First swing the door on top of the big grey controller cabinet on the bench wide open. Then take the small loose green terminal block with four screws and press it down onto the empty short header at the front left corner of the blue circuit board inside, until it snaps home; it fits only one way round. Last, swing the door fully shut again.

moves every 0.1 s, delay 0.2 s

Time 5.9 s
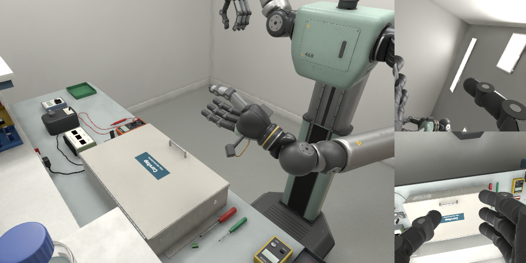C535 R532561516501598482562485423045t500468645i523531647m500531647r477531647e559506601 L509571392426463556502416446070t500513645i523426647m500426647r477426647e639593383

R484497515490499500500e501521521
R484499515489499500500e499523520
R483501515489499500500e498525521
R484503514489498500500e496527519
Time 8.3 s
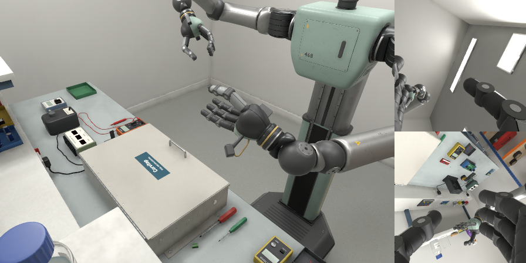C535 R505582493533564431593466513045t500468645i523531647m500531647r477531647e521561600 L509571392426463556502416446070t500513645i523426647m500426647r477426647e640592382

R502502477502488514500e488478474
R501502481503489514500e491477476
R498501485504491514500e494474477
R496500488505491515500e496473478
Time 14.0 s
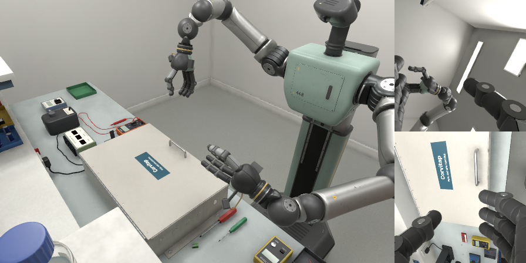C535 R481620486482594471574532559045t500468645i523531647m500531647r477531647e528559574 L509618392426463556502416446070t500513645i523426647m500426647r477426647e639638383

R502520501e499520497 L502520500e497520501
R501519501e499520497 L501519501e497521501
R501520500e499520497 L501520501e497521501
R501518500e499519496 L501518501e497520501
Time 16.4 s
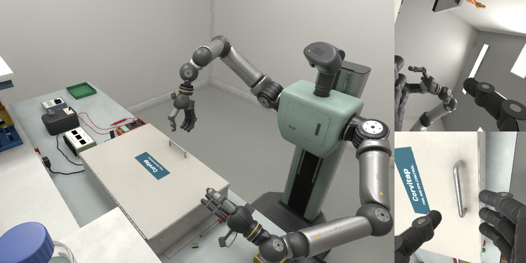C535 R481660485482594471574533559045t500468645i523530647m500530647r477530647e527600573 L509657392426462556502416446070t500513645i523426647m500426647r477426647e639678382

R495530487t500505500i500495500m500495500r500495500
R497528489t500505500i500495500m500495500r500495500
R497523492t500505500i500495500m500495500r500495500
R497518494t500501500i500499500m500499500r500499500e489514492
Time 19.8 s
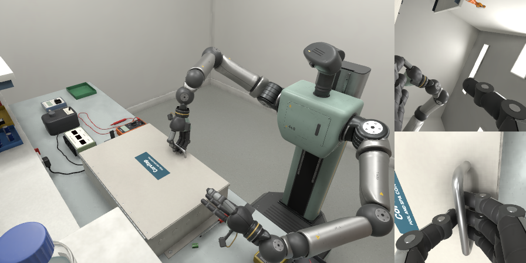C535 R477680478482594471574532559000t500492645i523507646m500507647r477505646e519609568 L509657392426463556502416446069t500512645i523426647m500426647r477426647e639678382

R498464496501500499500
R496452493500500499500t500513493i500491496m500487494r500485494
R495446491500500499500t500521487i500483492m500480490r500478490
R493453490501500498500t500525483i500481491m500477489r500475488
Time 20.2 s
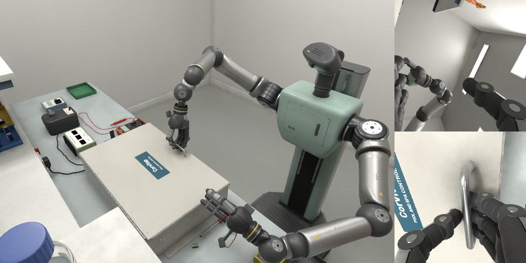C535 R475671477484595474575530560000t500495644i523512648m500513649r477515650e521604563 L508657392426463556501416446069t500512645i523426647m500426647r477426647e640678382

R492454490i500484492m500480490r500478489
R494460491501500499500i500488494r500481491e515481466 L497500505
R496467493i500490496e516482468 L490500514
R498477495m500481491e513487475 L482500522
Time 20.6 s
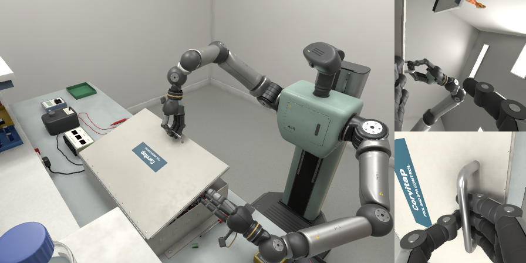C535 R470652473486596475575527560000t500499642i523504645m500508647r477508647e526596550 L508657392426463556501416446069t500512645i523426647m500426647r477426647e639678383

R502485498e507494485 L478500525
R504491500e503499492 L479497525
Re502500494 L481493522
R505493500500500500500 L485489515
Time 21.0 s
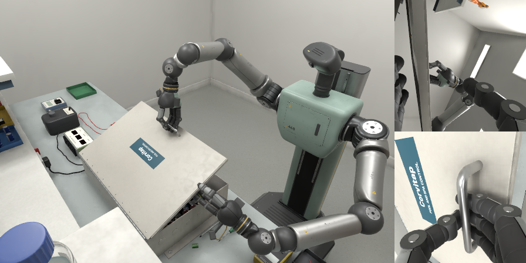C535 R469648472486596476575526561000t500499642i523504645m500509648r477508647e529593545 L499658401426463556501416446069t500512645i523426647m500426647r477426647e631678386

L488486509
L493487504
L499492502
hold
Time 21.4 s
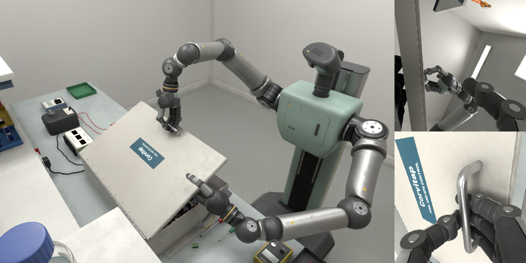C535 R469648472486596476575526561000t500499642i523504645m500509648r477508647e530593544 L492654407426463556501416446069t500512645i523426647m500426647r477426647e625675389

hold
R505498500t500512493i500496498m500489496r500491497 L502496500
Rt500499500i500500501m500499500r500500501 L502495500
Ri500501500m500501500r500501500
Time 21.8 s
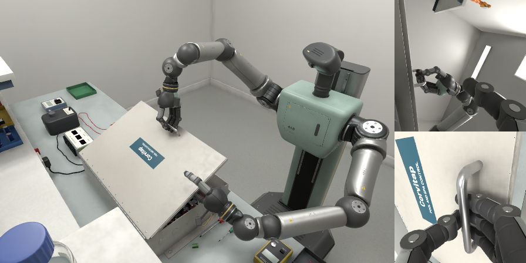C535 R469648471486596476575526561000t500499642i523503645m500510648r477507647e529593544 L492653407426463556501416446069t500512645i523426646m500426646r477425646e625675389

Ri500502500r500501500 L501494500
Rt500500499m500501499r500501499
R503497501t500500499i500501499r500501499
R504489504t500495500i500505500m500504500r500504499
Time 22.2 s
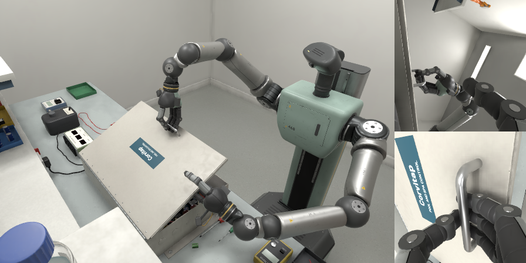C535 R469648471486596475575526561000t500496642i523506646m500512648r477510648e530593544 L492653407426462556501416446070t500512645i523425646m500425646r477424646e624675389

R506480507t500488501i500510500m500506499r500508498
R512473511498500502500t500483501i500514500m500508499r500510498
R517472515497500504500t500480500i500514498m500510498r500512497
R519478517496501504500t500485501i500513500m500511499r500511500e508492531
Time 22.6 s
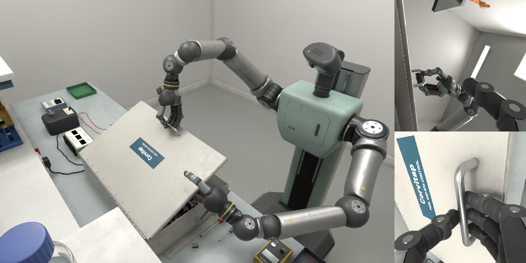C535 R470642473486596475575527560010t500488643i523515647m500516648r477516647e532590546 L492653407426462556501416446070t500512645i523425646m500425646r477424646e624676389

R519484516496501504500t500489501m500510500r500508501 L500492500500500500500
R518487515496501505500i500504501m500506500 L499488497502499499500
R516489512497501504500 L496483494505497497500
R510493507 L492477490508495495500t500499499
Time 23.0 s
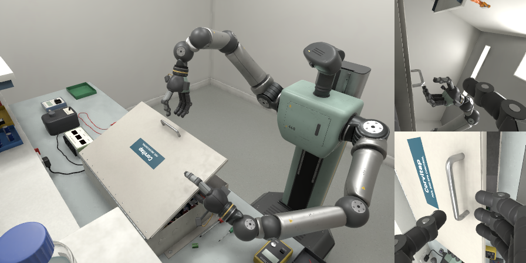C535 R478633479479593470574536558038t500472645i523528646m500527647r477528646e535588562 L492654407426462556501417445071t500512645i523425646m500424646r477423645e624676389

R504497502 L488473486510494493500
R501499500500500500500 L484470482512493491500
L481469480514491490500
L479472478514490489500
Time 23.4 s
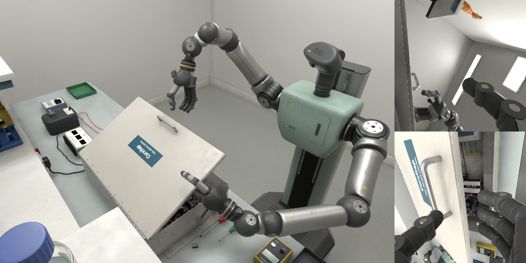C535 R481631481476592468573539557042t500470645i523529647m500529647r477529647e536588565 L488647402419462545499424434070t500511644i523425646m500424645r477422645e624674389

L477476477514490489500
L476481476514488490500
L474487476514487490500
L474492475514486490500
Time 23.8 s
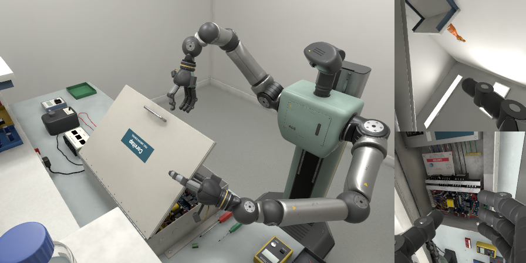C535 R481631481476592468573539556042t500470645i523529647m500529647r477529647e536588565 L479638393409469527496440420074t500511644i523420644m500419644r477418643e620668390

L474496474515485490500
L474503474516485492500
L475510476516486494500t500501501
L477517478516485494500t500501501
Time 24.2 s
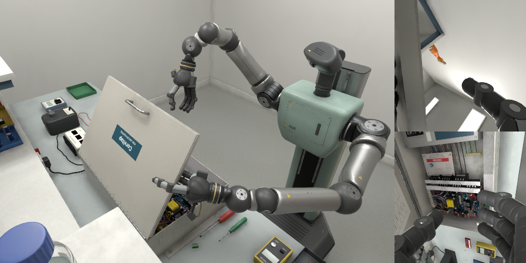C535 R481631482476592468573539556042t500470645i523529647m500529647r477529647e536588565 L468636384402481507501458409076t500512644i523419644m500418643r477416642e612662395

L481521480515485495500
L484527483514486495500
L487531486513486496500
L491532489512486496500
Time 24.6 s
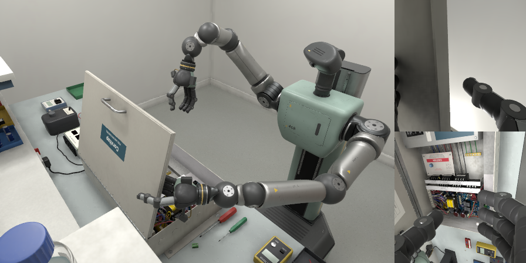C535 R481631482476592468573539556042t500470645i523529647m500529647r477529647e536588565 L459644376401491488514478403075t500513645i523421644m500420644r477418643e604662404

L494532491510487496500
L496527491505491496500
L497524491500495495500
L498520492498497495500t500498498
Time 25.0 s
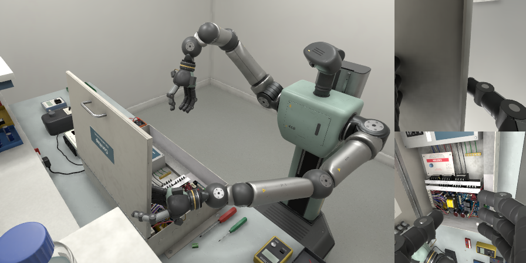C535 R481631482476592468573539556042t500470645i523529647m500529647r477529647e536588565 L455656373404500473527493404073t500513645i523423645m500422645r477420644e599664410

L500520493498498495500r500503501
L501517494499498496500i500504502
L502514496499498497500m500502501r500499500
L503512497499499497500
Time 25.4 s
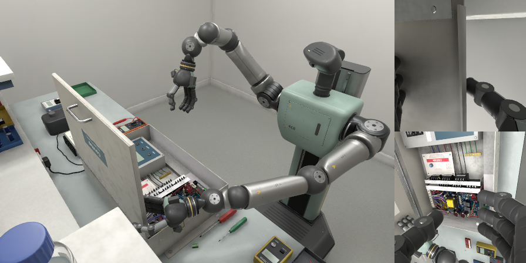C535 R481631482476592468573539556042t500470645i523529647m500529647r477529647e536588565 L454665370404505471528489405070t500511644i523423645m500423645r477423645e597663413

L503510498499499497500m500501500r500503501
L502505499
Lt500501501
hold
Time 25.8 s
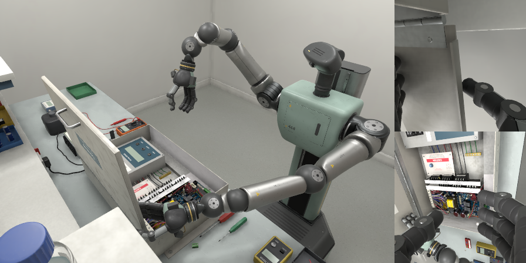C535 R481631481476592468573539556042t500470645i523529647m500529647r477529647e536588565 L454669369405509470528487405068t500511643i523424646m500425646r477424646e596663414

hold
hold
hold
L505498500
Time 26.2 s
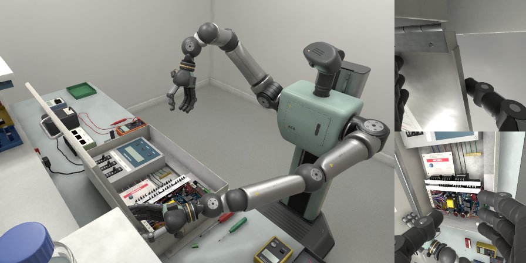C535 R481631481476592468573539556042t500470645i523529647m500529647r477529647e536588565 L454670369405509470529487405069t500512644i523426647m500425646r477427646e596663415

R503499500 L506498500
hold
hold
R501499500
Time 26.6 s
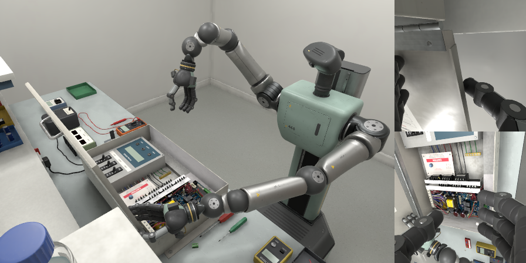C535 R481631481476592468573539556042t500470645i523529647m500529647r477529647e536588565 L455669369405509470529487405069t500512644i523426647m500425646r477427646e597664413

hold
L504499500
L506498499
L511497498
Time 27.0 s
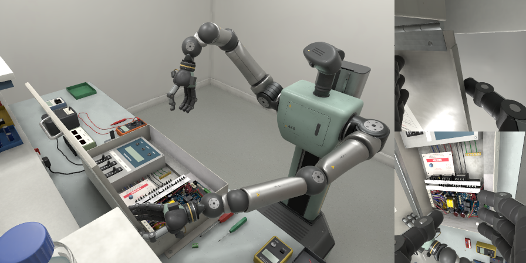C535 R481631481476592468573539556042t500470645i523529647m500529647r477529647e536588565 L455669369405509470529487405070t500512644i523427647m500425646r477427646e597664413

L518494498
L527492499500501498500
L535493502502501493500
L542496502504501487500
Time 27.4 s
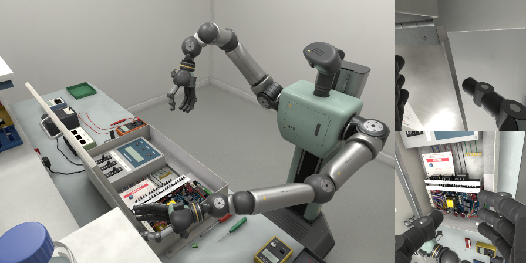C535 R481631481477592468573539556042t500470645i523529647m500529647r477529647e536588565 L461668368405510470529486405070t500512644i523427647m500425646r477427646e606669403

L545503499506502479500
L546507495508503474500e513474484
L548508494509503472500e505464490
L545513498509503472500
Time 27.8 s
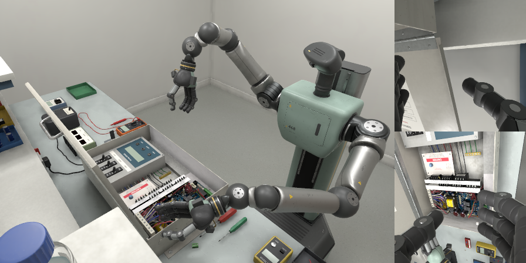C535 R481631481476592468573539556042t500470645i523529647m500529647r477529647e536588565 L480670368411538474522487403070t500512644i523427647m500425646r477427646e617666392

L538523507509502472500
L530532515508502472500
L522535520508502475500
L517536522507502477500
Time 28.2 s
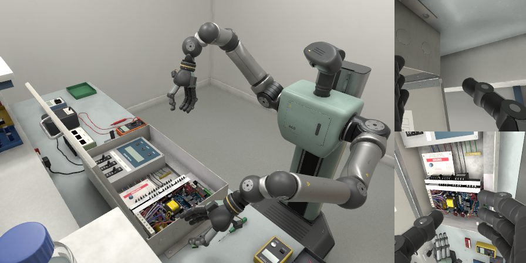C535 R481631481476592468573539556042t500470645i523529647m500529647r477529647e536588565 L497680369433572483514490402070t500512644i523427647m500425646r477427646e614653393

L514532519506502481500
L512525516505501484500
L510518512503501489500
L508513509502501492500
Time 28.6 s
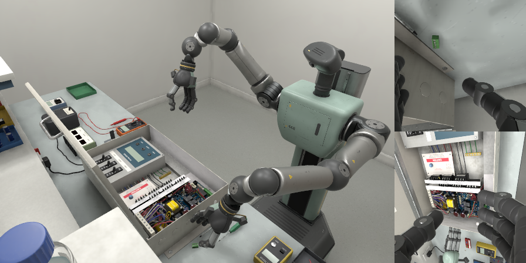C535 R481631481476592468573539556042t500470645i523529647m500529647r477529647e536588565 L503695377457590492510495401070t500512644i523427647m500425646r477427646e602644405

L507509506502500494500e479477537
L506504505e488487523
Le496499507
hold
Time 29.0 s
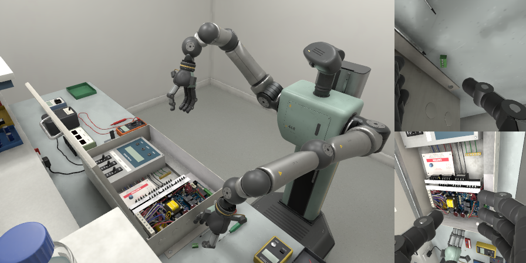C535 R481631482476592468573539556042t500470645i523529647m500529647r477529647e536588565 L505699380465593494508497400070t500512644i523427647m500425646r477427646e595636417

hold
hold
hold
hold
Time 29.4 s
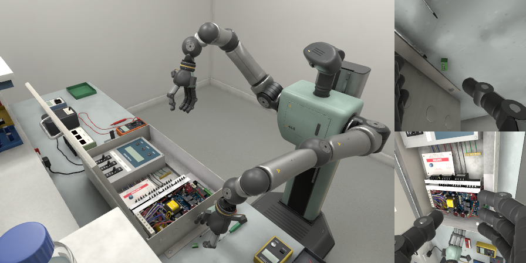C535 R481631481476592468573539556042t500470645i523529647m500529647r477529647e536588565 L505699379465593494509497400070t500512644i523427647m500425646r477427646e595637417

L503500502
hold
hold
Lt500503500r500501500
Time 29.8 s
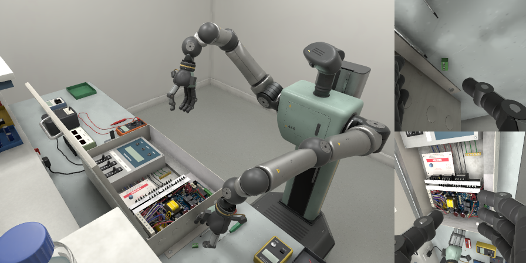C535 R481631481476592468573539556042t500470645i523529647m500529647r477529647e536588565 L505699380465593494509497400070t500512644i523427647m500425646r477427646e595637418

L504500501t500517501i500502500m500505501r500505501
Lt500516500i500516504m500518505r500519505
Li500519505m500519505r500519505
Li500519504m500519504r500519503
Li500519503m500519503r500519502
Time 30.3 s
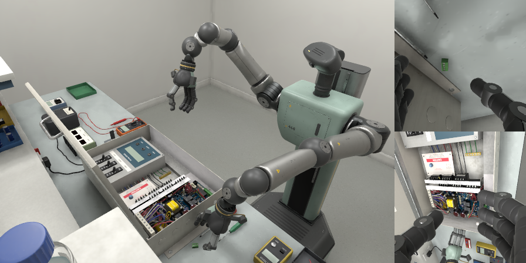C535 R481631481476592468573539556042t500470645i523529647m500529647r477529647e536588565 L505699380465593494509497400070t500525645i523438650m500438649r477440650e595637418

Li500519501m500519501r500519501
Lt500502501i500519501m500519501r500519500
Li500519499m500519499r500519498
Lt500501500i500519498m500519498r500519497
